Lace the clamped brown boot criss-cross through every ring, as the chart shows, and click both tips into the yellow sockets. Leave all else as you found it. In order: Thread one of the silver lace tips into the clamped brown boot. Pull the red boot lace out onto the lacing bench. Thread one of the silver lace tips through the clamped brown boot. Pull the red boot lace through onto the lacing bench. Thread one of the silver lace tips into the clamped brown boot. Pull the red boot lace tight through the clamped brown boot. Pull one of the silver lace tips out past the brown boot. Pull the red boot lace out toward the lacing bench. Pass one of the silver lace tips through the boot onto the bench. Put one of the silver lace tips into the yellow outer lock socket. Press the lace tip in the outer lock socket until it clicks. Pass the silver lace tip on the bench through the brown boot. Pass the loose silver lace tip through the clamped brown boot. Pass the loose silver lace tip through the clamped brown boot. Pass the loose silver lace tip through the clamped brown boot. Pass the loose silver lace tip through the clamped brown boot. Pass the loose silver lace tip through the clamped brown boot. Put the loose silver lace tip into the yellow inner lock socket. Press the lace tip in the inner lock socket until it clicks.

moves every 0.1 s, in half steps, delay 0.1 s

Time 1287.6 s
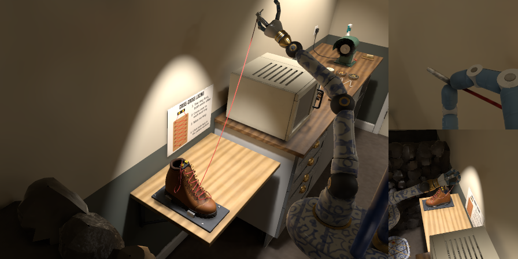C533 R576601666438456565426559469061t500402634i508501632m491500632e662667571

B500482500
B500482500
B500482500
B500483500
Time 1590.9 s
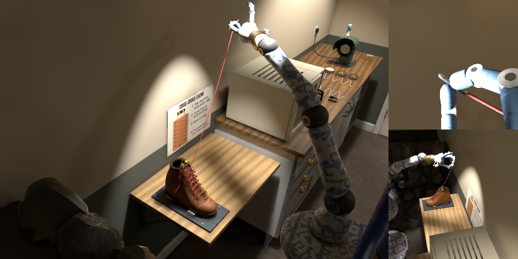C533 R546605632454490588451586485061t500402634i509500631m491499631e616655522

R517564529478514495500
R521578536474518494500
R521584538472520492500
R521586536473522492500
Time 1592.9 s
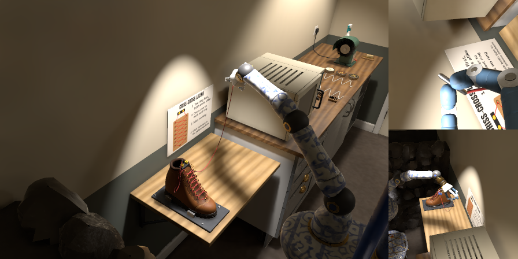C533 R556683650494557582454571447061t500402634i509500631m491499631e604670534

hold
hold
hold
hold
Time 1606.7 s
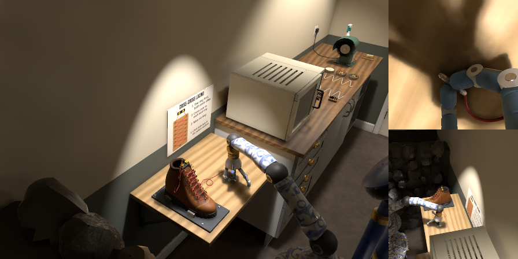C533 R563808604508599493421510561061t500402634i509500631m491499631e599739539

hold
Ri496499497m505500497
Ri498500499m502500499
R500498500i501500500m499500500
Rt500498500i501501500m499501500
Ri502501500m498501500
Ri503502500m497502500
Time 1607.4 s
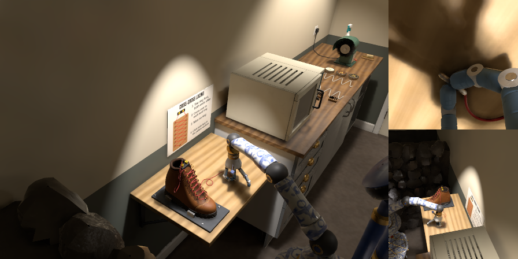C533 R563807604508599493421510561062t500402634i509500631m491499631e599739539

Rt500506505i510507501m491508501
Rt500512509i518514503m482515502
Rt500514510i526519516m474520515
Rt500511507i527518513m469521515
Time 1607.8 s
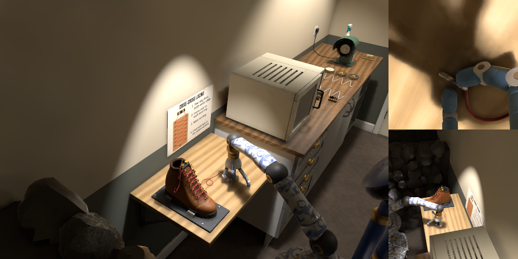C533 R563807604508599493421510561071t500405639i517506632m483505632e599739539

Rt500507504i533521511m468521511
Rt500504502i546528504m457527504
Ri545528499m452530497
Ri544528493m455528491
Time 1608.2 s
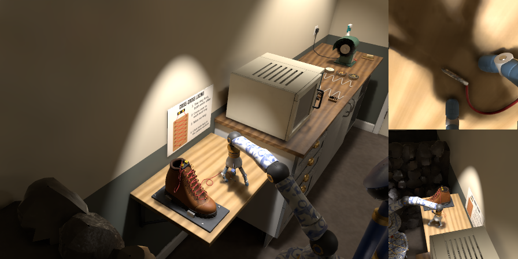C533 R564804604507600495421509561101t500416646i540521646m459522646e600737538

Ri540526488m482511494
Ri529520487m505497502
Ri510508493m514492506
Ri500502499m519491508
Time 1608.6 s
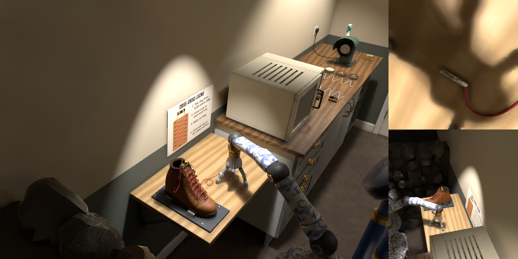C533 R563806605506600494421508561142t500418646i585549638m417547639e600738539

R500504498i494498504m521490509
R499498496i489495506m523489509
R499496496i487493508m523489509
R499492496496500499500i486491507m522489507
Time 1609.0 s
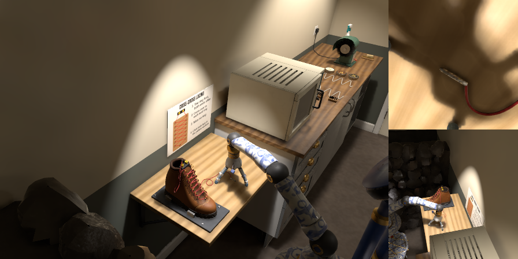C533 R563806605508600496421509561142t500417646i584550638m424543643e599738538

R500486498i487492506m519491505
R500474498i490493504
R502462500i496496502m503499501
R502450500m490505498
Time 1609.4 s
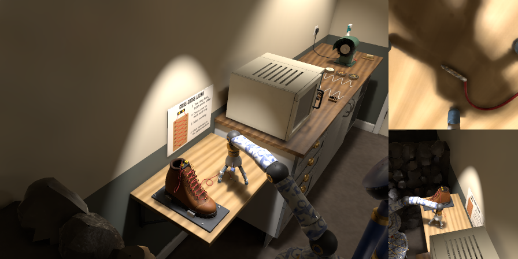C533 R563802605508600494421510561135t500418646i568541646m445533649e600738538

R500446500m487506497
R500464498m489505497
hold
R500498500m497501499
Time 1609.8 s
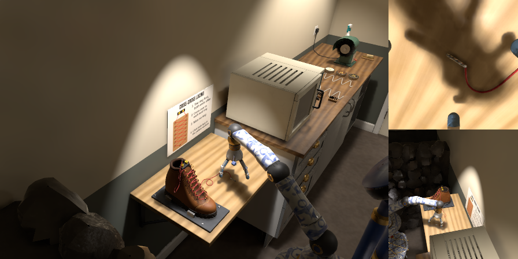C533 R563793604508599494421510561141t500418646i567539647m435538647e601738540

hold
hold
R495496505497504497500
R492494508494506493500
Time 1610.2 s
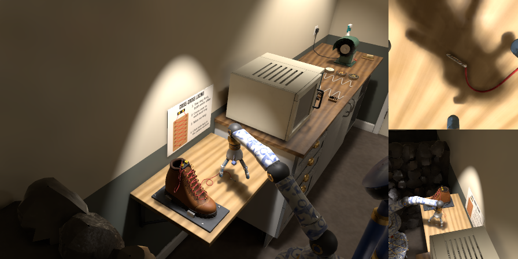C533 R563793604508599494421510561142t500417646i567539647m433539647e601738540

R492494508499508494500t500502500
R493492504504508499500t500503500
R496492501t500504500
hold
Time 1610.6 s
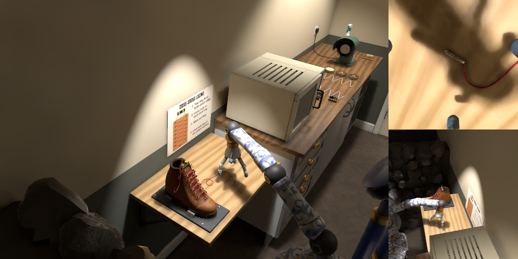C533 R562791606511599493425513565142t500419646i567539647m433539647e599745544

hold
R500500500
Rt500497500i503502500m497502500
Rt500496500m496502500
Ri503502500m497502500
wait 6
Rt500504500i497499500m503498500
Rt500510500i492496500m508496500
Rt500513500i490494500m511494500
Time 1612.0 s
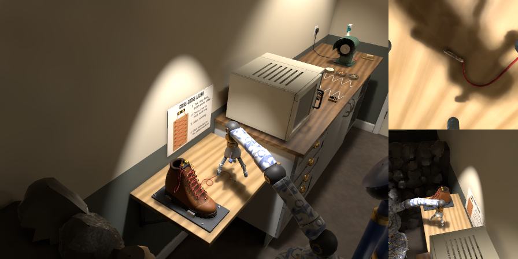C533 R561791606510599493425512565142t500418646i571541647m430541647e599745544

Rt500511500i491494500m510494500
Rt500508500i491494500m510494500
Rt500506500i490495500m510494500
Rt500504500i490495500m510494500
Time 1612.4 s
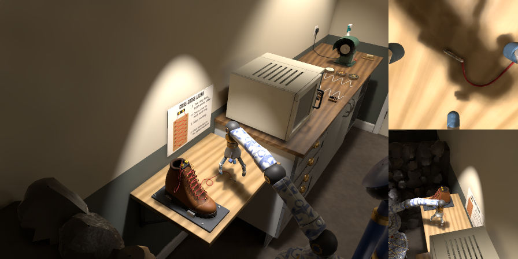C533 R561791606510599493425512565119t500433647i559534647m442534647e599745544

Rt500505500i490495500m510494500
Rt500506500i491494500m510494500
Rt500508500i490494500m510494500
Rt500509500i490494499m510494497
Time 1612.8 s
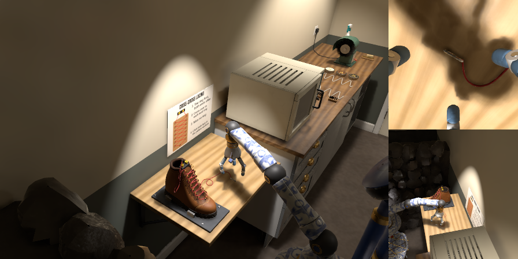C533 R561791606510599493425512565097t500439647i548528647m454527647e599745544

Rt500509500i490494495m510494493
Rt500509500i490494491m510494489
Rt500508500i489494487m511494488
Rt500510495i490494490m510494492
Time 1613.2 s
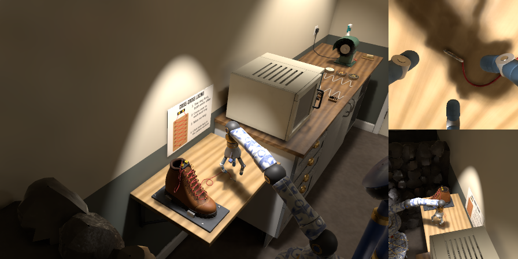C533 R561791606510599493425512565070t500450647i535520643m467519641e599745544

Rt500512491i490494494m510494496
Rt500512488i491495498m509495499
Rt500512490i490495499m510494499
Rt500510494i495497500m505497500
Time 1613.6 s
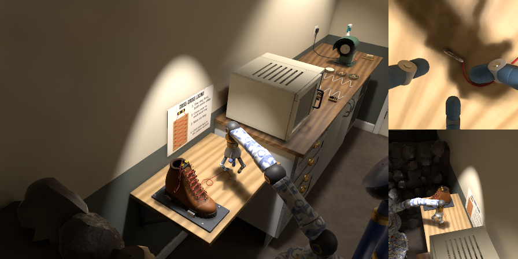C533 R561791606510599493425512565043t500464639i523513633m478512633e599745544

Rt500507498i495497500m505498500
Rt500506499i496498500m502499500
Rt500505500i497498500
Rt500505500
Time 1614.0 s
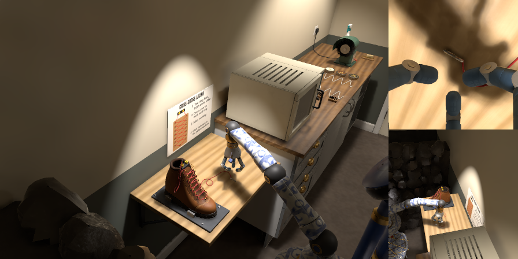C533 R561791606510599493425512565026t500474633i517510633m485509633e599745544

Rt500506500
Rt500505500
Rt500501499i498499499m502499499
Rt500503498i494497497m506496497
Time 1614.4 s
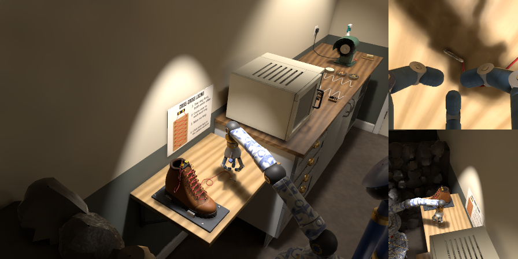C533 R561791606510599493425512565020t500481633i515509633m485509633e599745544

Rt500501499i498499499m501499499
Rt500504499i496498498m504498498
Rt500501502i503502502m497502502
Rt500500501
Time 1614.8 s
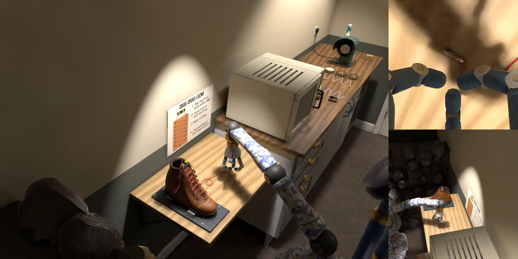C533 R561791606510599493425512565013t500483631i511507631m488507631e599745544

Rt500490505
Rt500485508
Rt500485507i501500500
Rt500484506
